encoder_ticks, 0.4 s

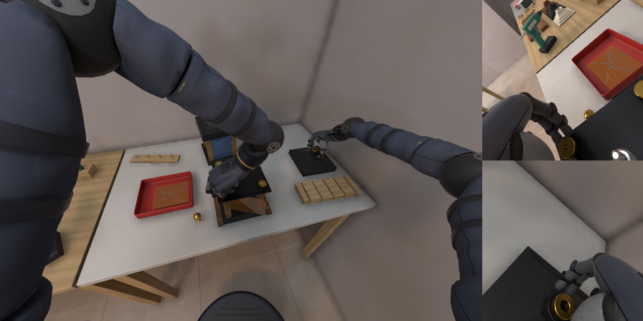R joints 86 43 -105 57 100 -36 -5, 716 -352 76, 1 -1 -100, 96 27 1, 47, tips 15 16 124, 24 77 126, 7 78 125, -10 40 66, -22 39 60. L joints 131 -9 -135 98 134 -83 173, 415 49 181, 0 0 -100, 19 -98 0, 25, tips 15 -26 124, 24 -68 125, 6 -65 125, -10 -43 56, -22 -42 51. Torso joints 696. Base. Head 0 45. Camera 131 0 590, 71 0 -70, 0 -100 0
3030,2542,849,2696,3181,1635,1996,47,15,16,124,24,77,126,7,78,125,-10,40,66,-22,39,60,3541,1941,517,3166,3573,1107,4012,25,15,-26,124,24,-68,125,6,-65,125,-10,-43,56,-22,-42,51,696,0,0,2048,2049,2558

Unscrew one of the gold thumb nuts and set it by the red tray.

3032,2543,849,2697,3180,1634,1997,47,15,16,124,24,77,126,7,78,125,-10,40,66,-22,39,60,3534,1963,549,3202,3499,1104,3989,30,15,-25,124,24,-69,125,6,-69,125,-10,-41,60,-21,-39,55,695,0,0,2048,2049,2558
